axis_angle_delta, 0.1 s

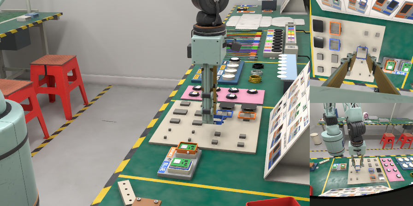R 354 -565 878, 1 -1 -100, -100 0 -1, 44. Camera -787 -753 1371, 89 28 -37, 28 -96 -4

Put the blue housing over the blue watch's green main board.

position: -5.6 1.2 0.0; rotation: 0.42 0.91 0.01 0.7; gripper: 4.0
